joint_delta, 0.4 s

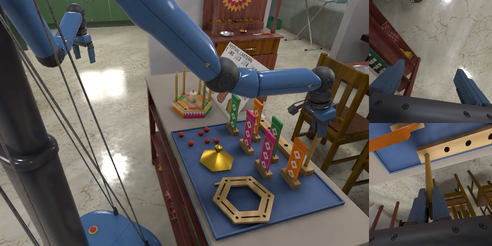R joints 51 38 53 0 -71 -1, 490 -717 1007, 22 -26 -94, 76 65 0, 14. L joints 27 17 96 0 -114 -27, 482 418 1044, 0 0 -100, 0 100 0, 94. Torso joints 845. Base. Camera -376 -631 1535, 72 38 -57, 49 -87 3

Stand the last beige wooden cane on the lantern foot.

R470396769475335569486 B500500500
